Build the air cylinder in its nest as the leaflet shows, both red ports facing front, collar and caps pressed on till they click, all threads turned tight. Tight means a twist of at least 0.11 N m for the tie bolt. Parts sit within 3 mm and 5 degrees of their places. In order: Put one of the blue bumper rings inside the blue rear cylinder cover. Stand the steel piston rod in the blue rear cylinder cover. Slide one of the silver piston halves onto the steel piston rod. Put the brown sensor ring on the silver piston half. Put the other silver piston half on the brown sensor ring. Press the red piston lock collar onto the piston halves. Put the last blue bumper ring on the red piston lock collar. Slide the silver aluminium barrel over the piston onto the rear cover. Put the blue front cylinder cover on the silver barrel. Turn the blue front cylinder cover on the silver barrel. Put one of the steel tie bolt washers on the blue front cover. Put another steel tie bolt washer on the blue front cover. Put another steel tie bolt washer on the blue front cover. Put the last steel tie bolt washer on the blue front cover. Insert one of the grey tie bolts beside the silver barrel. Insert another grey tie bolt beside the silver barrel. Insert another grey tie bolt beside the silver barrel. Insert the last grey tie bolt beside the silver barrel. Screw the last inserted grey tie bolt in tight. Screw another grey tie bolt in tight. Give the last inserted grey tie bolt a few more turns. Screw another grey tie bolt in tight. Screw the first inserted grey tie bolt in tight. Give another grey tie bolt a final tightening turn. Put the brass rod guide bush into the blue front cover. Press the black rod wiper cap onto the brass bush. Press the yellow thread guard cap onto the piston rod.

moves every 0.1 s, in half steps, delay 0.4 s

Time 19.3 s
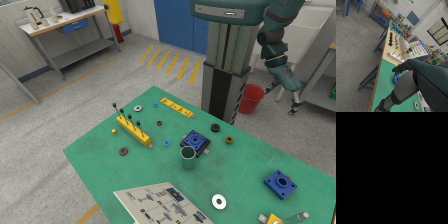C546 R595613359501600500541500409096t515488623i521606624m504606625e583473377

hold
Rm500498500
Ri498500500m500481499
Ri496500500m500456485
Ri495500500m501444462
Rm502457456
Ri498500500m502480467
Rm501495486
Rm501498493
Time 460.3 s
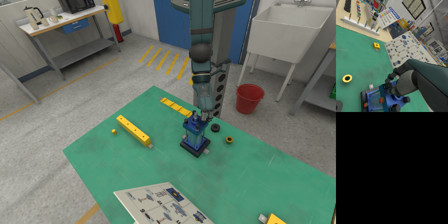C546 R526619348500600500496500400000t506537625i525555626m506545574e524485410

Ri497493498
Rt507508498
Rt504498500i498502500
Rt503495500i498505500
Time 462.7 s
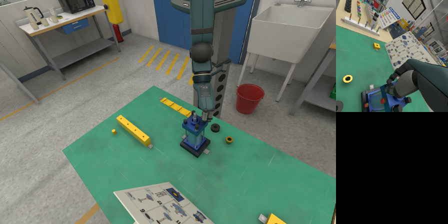C546 R527619348500600500496500400000t515537624i519555625m506545574e525485410

Rt496494500i501505500
R500500500t492498500i506502500
Rt488503500i511498500
Rt487506500i512494500
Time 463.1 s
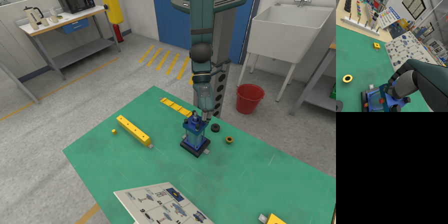C546 R526619348500600500496500400004t518534624i515560626m506545574e525485410

Rt492507500i508493500
Rt499508500i501492499
Rt506510499i496490498
Rt508510499i494490497
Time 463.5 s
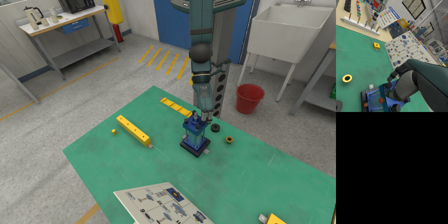C546 R526619348500600500496500400009t508530624i523563626m506545574e524485410

Rt508505499i496495498
hold
Rt508504499i496496498
Rt508505498i496496498
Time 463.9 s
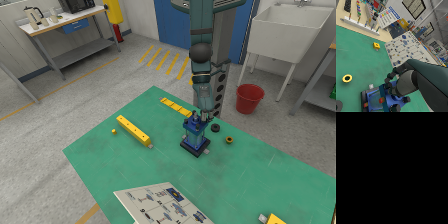C546 R526619348500600500496500400000t504538624i526553625m506545574e524485410

Rt507505498i495496498
R496500500t508506498i496496498
Ri496496498
Rt507507497i497495498
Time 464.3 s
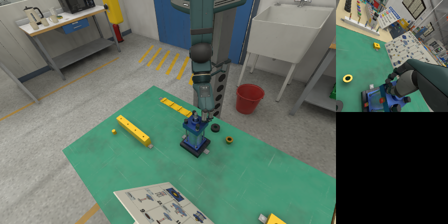C546 R526619348500600500496500400000t508537625i524554625m506545574e525485410

hold
Rt499493501i498508502
Rt498490501i498511502
Rt497490501
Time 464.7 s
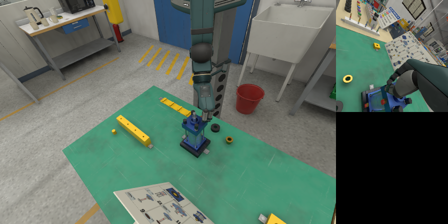C546 R527619348500600500496500400000t517538624i518554624m506545574e525485410

Rt493495500i503504500
Rt489500500i509500500
R502500500t486505500i512496500
Rt489507500i510494500
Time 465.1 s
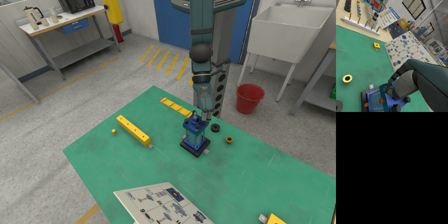C546 R526619348500600500496500400007t518531624i516562626m506545574e525485410

Rt496508500i504493499
Rt504509499i498491498
Rt508510499i495490498
Rt508506500i495493499
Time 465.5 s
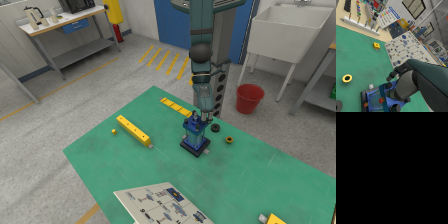C546 R526619348500600500496500400007t505531624i526562626m506545574e524485410

Rt508504500
Rt508504499i497496498
Rt508505498i497496497
R498500500t507506497i496497497
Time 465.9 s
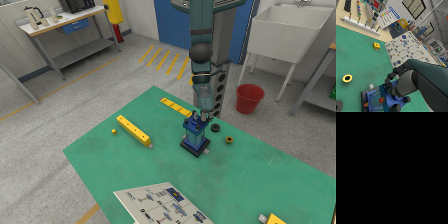C546 R526619348500600500496500400000t505538624i526554625m506545574e524485410

Rt507506498i495496498
R496498500t507506498i495496498
Rt507506498i496495498
Rt505506497
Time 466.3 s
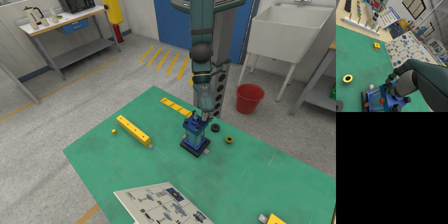C546 R527619348500600500496500400000t509536625i523554625m506545574e525485410

Rt500495501i498506502
Rt498491501i498510502
Rt498490501i498511501
Rt495495500i502505500
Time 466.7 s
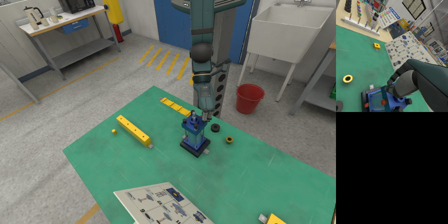C546 R527619348500600500496500400000t517538624i517554624m506545574e525485410

Rt491499500i507501500
R502500500t487503500i512497500
Rt487506500i511494500
Rt493507500i506493500
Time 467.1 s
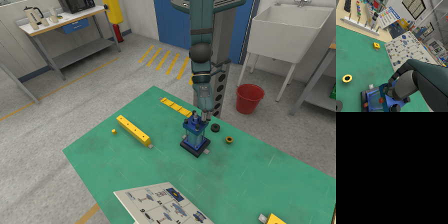C546 R526619348500600500496500400009t517530624i515563626m506545574e524485410

Rt501509500i500492499
Rt507510499i495490498
Rt508509499i495490498
Rt508505499i496495498
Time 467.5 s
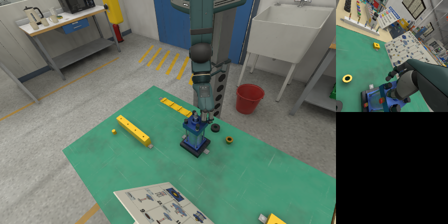C546 R526619348500600500496500400006t503532624i528560626m506545574e524485410

R500500500t508504499i497496498
Rt509504499i497497498
R498500500t508505498i496497498
Rt508506498i496496498
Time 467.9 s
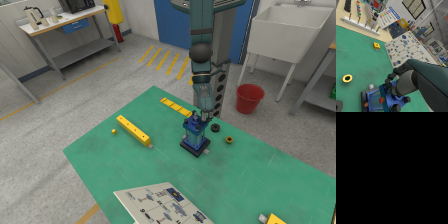C546 R526619348500600500496500400000t505538624i525553626m506545574e524485410

R496500500i495496498
Rt507506498i496495498
Rt505507497
hold
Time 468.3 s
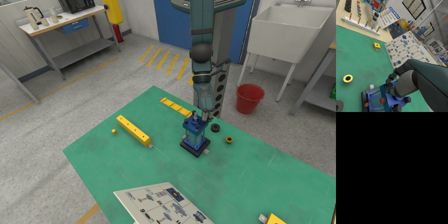C546 R527619348500600500496500400000t510536625i523555625m506545574e525485410

Rt499492501i498509502
Rt498489501i498512502
Rt497490501
Rt492496500i504503500
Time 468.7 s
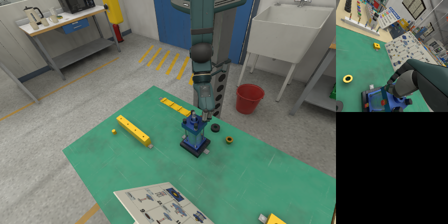C546 R527619348500600500496500400000t518539623i517553624m506545574e525485410

Rt488502500i510498500
R502500500t486506500i512495500
Rt491507500i509494500
Rt498508500i503493499
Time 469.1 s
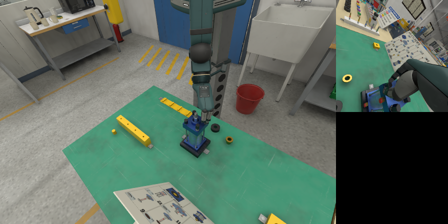C546 R526619348500600500496500400011t516529624i515564626m506545574e524485410

Rt505509499i497491498
Rt508510499i495490497
Rt508505499i496494498
Ri497496499
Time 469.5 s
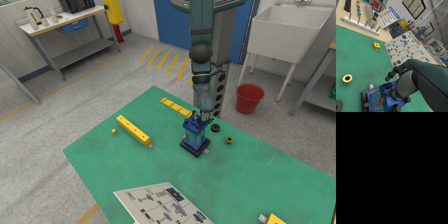C546 R526619348500600500496500400005t503533624i527560626m506545574e524485410

Rt508504499i497496499
Rt507505498i496496498
Rt507506498i495496498
Rt507506498i495496498
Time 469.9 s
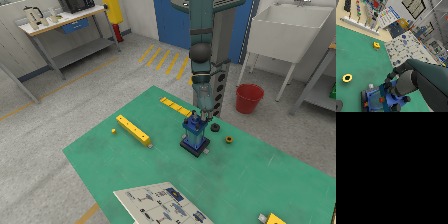C546 R526619348500600500496500400000t506538624i525554625m506545574e524485410

R494500500t508506498i496496498
Ri497495498
Rt504506497
Rt499494501i497507502
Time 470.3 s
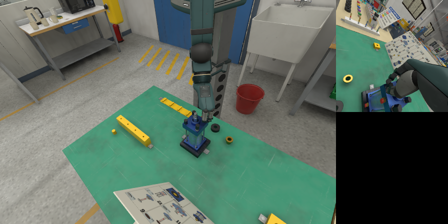C546 R527619348500600500496500400000t510536624i521555625m506545574e525485410

Rt499491501i498511502
Rt498490501i498512501
Rt494495500i503506500
R502500502t489500500i508501500
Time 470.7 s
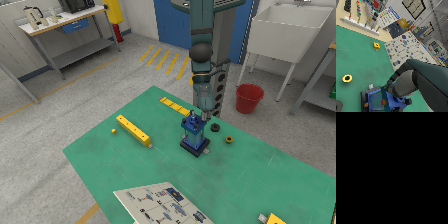C546 R526619348500600500496500400000t518538623i517552624m506545574e525485410

Rt486504500i512496500
Rt488507500i511494500
Rt495507500i505493500
Rt503509500i499491499
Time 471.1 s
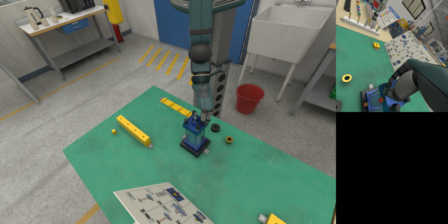C546 R526619348500600500496500400011t516529624i516564625m506545574e524485410

Rt508510499i495490498
Rt509506499i495492498
Ri496496498
Rt507504499
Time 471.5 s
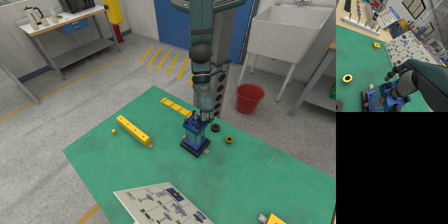C546 R526619348500600500496500400002t502535625i529558626m506545574e524485410

Rt506505498i496497498
Rt507505498i496497498
Rt507505498i495496498
R496498498t507505498i496496498
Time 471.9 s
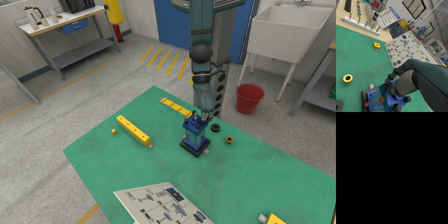C546 R526619348500600500496500400000t507537625i525553625m506545574e525485410

Rt506506497i496495498
R494500500t504505498i498496499
Rt499495501i497506502
Rt499491501i498510502
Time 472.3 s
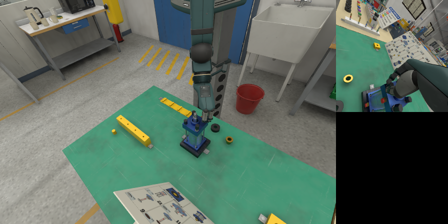C546 R527619348500600500496500400000t513536624i520555625m506545574e525485410

Rt498490501i498512501
Rt496494500i501507500
Rt492498500i506502500
R502500502t488502500i511498500
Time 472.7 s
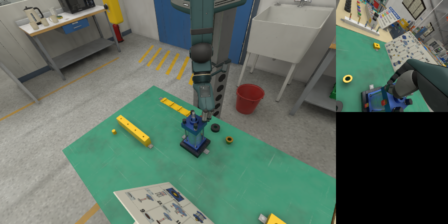C546 R527619348500600500496500400000t518537623i516555625m506545574e525485410

Rt487506500i512494500
R500500500t492507500i508493500
Rt499508500i501492499
Rt506510499i496490498
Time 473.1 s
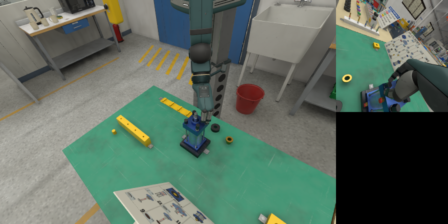C546 R526619348500600500496500400011t512529624i519564626m506545574e524485410

Rt508510499i494490498
Rt508505500i496495499
hold
Rt508504499i497497498
